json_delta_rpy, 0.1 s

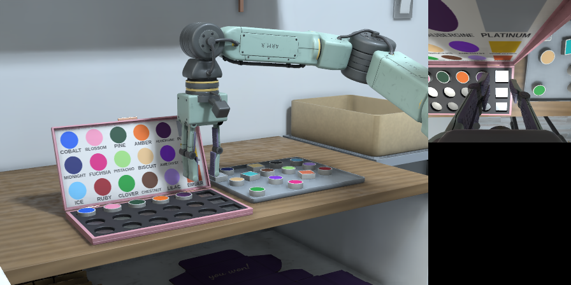R 638 257 64, 0 1 -100, -3 -100 -1, 39. Base. Camera -332 812 345, 84 -50 -20, -52 -86 -1

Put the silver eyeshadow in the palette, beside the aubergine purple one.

{"arm": {"position": {"x": 1.2, "y": -21.0, "z": 0.0}, "rotation": {"roll": -0.3, "pitch": 0.2, "yaw": 0.0}}}
